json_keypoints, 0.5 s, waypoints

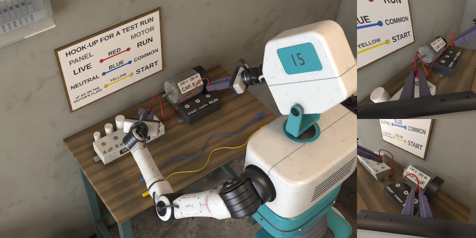R 663 -192 112, 71 46 -53, 54 -84 0, 11. L 705 88 105, 60 -68 -42, -75 -67 0, 11. Camera -443 808 1545, 54 -40 -74, -62 -79 -2
{"right": {"points": [577.1, -246.6, 176.0, 654.4, -178.7, 112.5, 671.2, -204.9, 112.5]}, "left": {"points": [633.0, 168.8, 156.3, 693.6, 77.3, 105.4, 716.9, 98.1, 105.3]}}

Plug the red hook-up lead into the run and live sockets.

{"right": {"points": [580.1, -250.1, 154.1, 660.4, -186.9, 90.5, 671.2, -203.7, 90.5]}, "left": {"points": [634.9, 171.2, 138.6, 699.6, 83.4, 87.5, 714.6, 96.8, 87.5]}}
